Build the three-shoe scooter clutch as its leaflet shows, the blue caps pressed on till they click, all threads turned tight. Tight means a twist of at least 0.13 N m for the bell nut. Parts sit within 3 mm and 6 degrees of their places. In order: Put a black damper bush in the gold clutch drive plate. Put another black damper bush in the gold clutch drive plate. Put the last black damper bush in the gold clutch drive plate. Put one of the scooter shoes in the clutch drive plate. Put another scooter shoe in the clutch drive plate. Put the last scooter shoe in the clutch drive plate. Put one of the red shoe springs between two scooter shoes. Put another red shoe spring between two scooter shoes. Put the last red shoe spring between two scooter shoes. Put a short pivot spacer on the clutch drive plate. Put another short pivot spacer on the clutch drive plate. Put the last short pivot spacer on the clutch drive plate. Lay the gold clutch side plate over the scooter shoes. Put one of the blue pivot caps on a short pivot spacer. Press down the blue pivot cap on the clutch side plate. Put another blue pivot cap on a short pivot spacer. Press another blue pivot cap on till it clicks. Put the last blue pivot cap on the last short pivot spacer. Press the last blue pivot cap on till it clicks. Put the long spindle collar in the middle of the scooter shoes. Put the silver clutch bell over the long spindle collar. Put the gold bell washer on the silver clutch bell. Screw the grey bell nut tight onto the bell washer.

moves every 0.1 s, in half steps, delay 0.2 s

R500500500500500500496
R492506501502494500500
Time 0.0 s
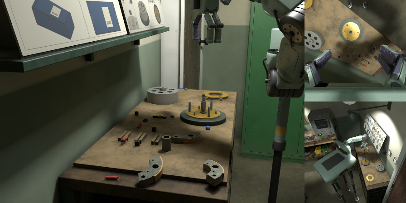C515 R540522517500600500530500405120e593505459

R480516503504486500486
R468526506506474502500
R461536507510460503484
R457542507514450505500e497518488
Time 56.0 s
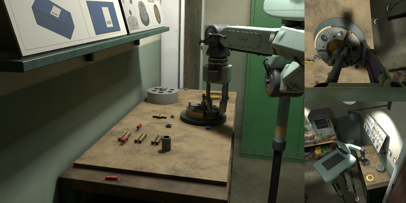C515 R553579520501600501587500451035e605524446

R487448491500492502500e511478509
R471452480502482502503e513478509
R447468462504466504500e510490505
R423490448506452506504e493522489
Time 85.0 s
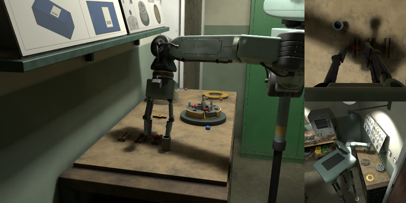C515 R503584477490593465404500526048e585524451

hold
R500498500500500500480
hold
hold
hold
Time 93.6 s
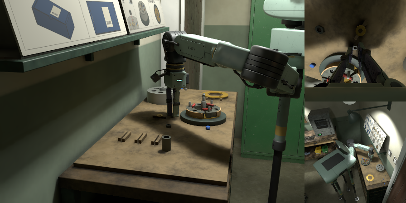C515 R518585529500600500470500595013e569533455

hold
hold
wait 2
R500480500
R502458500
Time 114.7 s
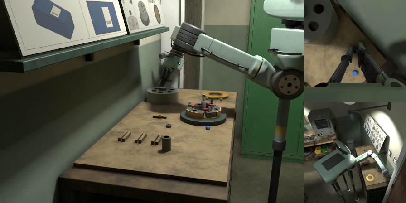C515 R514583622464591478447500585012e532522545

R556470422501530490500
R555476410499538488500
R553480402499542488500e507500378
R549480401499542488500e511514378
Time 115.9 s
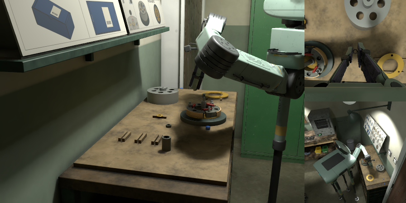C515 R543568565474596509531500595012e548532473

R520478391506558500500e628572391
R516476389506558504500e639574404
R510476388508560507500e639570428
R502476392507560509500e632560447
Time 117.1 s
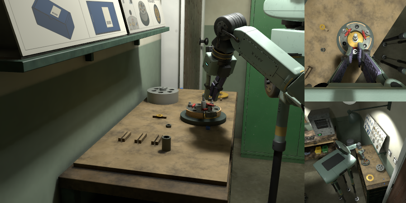C515 R547567514488591540595500530012e611561439

R500504500
hold
hold
hold
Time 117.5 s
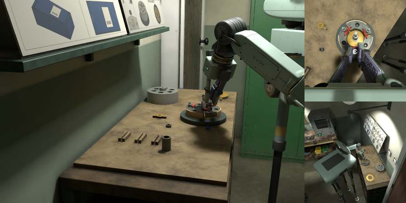C515 R547568514487591540595500530012e611562439

hold
R498500500
R498502500
R498504498
R500506498
R500510498
R500516500
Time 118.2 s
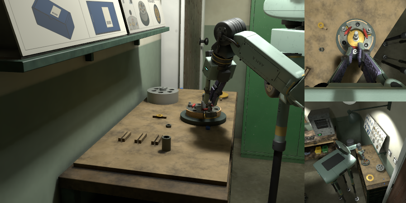C515 R546569514487591540595500530012e611563439

R500520500
R500520500
R500518500
R500514500
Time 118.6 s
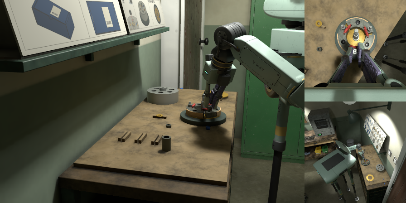C515 R546573514487591540595500530012e612566440

hold
hold
hold
R500500500500500500510
R500500500500500500508
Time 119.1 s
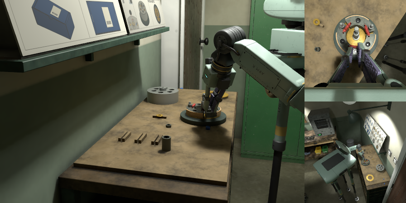C515 R546574514487591540595500530012e613567440

hold
hold
hold
hold
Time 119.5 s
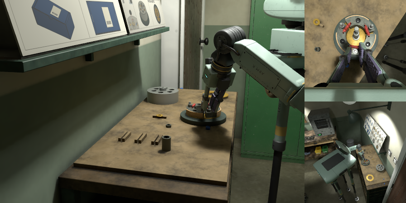C515 R546574514487591540595500530020e613567440

R500480500
R500456500
R500432500
R500422502500500498503
R503428514498500498500
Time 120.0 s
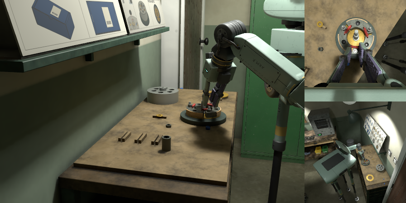C515 R546566514487591540595500530020e611561439

R506444530496502498514
R512474557492502497500
R519504578490502497520
R523524594488502497500
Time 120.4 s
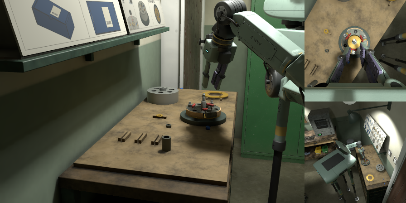C515 R548555520489592537596500529033e605547440

R525530602488502497518
R525534604486500495500
R525534604486500495521e430404547
R527534604488502495500e410418560
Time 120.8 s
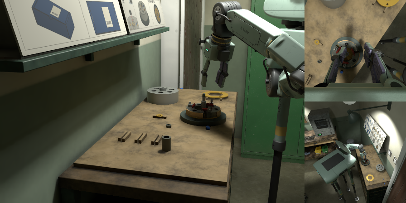C515 R552560540491596528596500529057e593532446

R527534606488502497518e372450573
R525534604488502497500e349478590
R525534604488502495522e346490611
R525532604488502495500e355498628
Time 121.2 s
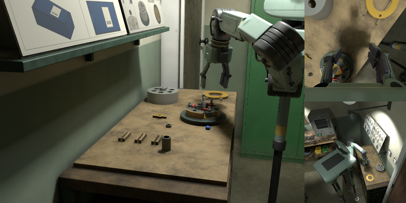C515 R558568562494598518596501528081e569519462

R525532606488502495519e363512647
R525534606488502497500e379524658
R523534602488502497518e400536659
R523534594488502497500e425540655
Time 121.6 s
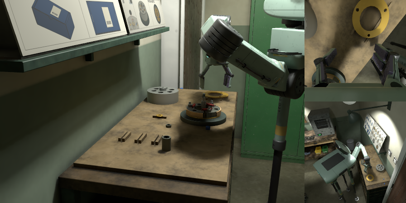C515 R563574583498600508596500526106e541520491

R520534584490500497506e446540633
R514530557494500498500
R508524533
R503516512500500500500
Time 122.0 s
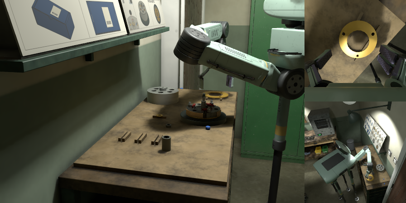C515 R567581600500600500597500526120e529527518

R500508504
hold
hold
hold
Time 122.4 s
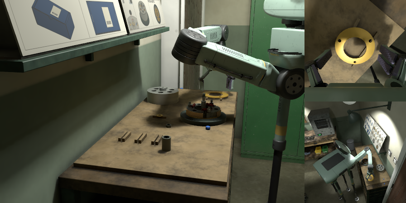C515 R568583602500600500597500526120e529527520

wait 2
R500508500
R500514500
R500520500
R500522500
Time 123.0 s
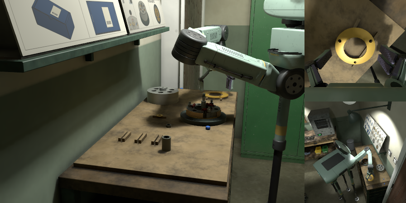C515 R568584602500600500597500526120e529528520

R500518500
R498512500
R500506500
R500502500
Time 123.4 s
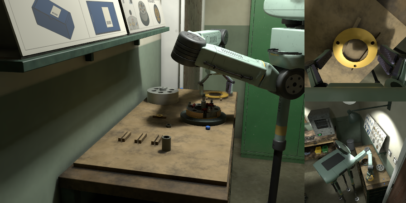C515 R568588602500600500597500526120e528529520

hold
R500500500500500500485
hold
hold
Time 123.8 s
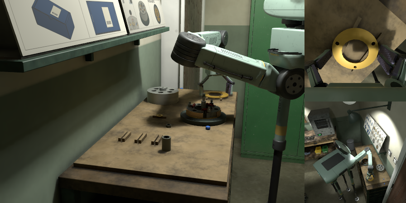C515 R568589602500600500597500526119e528529520

hold
hold
hold
R500500500500500500490
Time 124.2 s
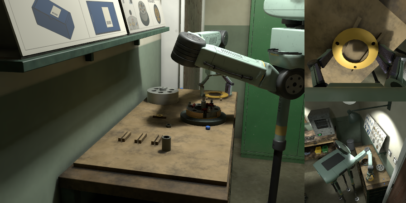C515 R568589602500600500597500526113e528529520

hold
hold
hold
hold
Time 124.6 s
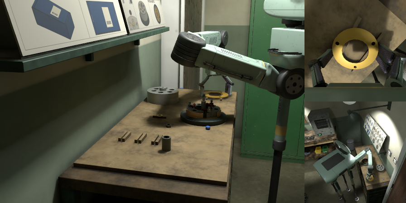C515 R568589602500600500597500526112e528529520

R498482498
R497464492
R492450473
R485448453
R477456428
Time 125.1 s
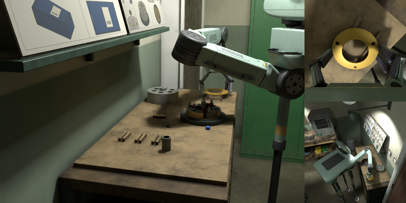C515 R567582600500600501597500526112e529527517

R470466410e521522405
R469472400
R467472397
R467472397e560500384
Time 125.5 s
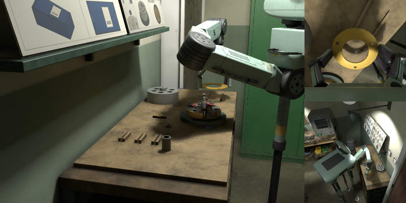C515 R561574582500600501597500526112e533531497

R467472395e583480382
R469472398e592478390
R469474400e599484401
R465472395e607486409
